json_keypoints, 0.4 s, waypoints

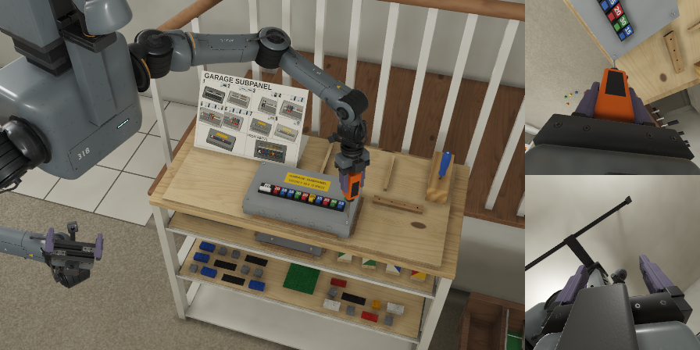R 240 -246 581, 38 0 92, 73 61 -31, 94. L 536 512 267, 14 -8 -99, 48 88 0, 46. Base. Camera 1085 -641 1625, -43 55 -72, 81 59 -3
{"right": {"points": [193.5, -246.9, 469.7, 198.2, -281.4, 597.9, 281.1, -211.3, 563.1]}, "left": {"points": [519.2, 521.8, 385.9, 552.0, 541.1, 267.4, 520.1, 483.1, 267.5]}, "base": [0.0, 0.0, 0.000]}

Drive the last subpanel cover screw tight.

{"right": {"points": [193.9, -246.5, 469.6, 198.5, -281.1, 597.8, 281.4, -211.0, 563.0]}, "left": {"points": [519.6, 522.1, 386.8, 550.1, 537.3, 268.4, 522.9, 487.8, 268.5]}, "base": [19.5, 17.9, 0.000]}
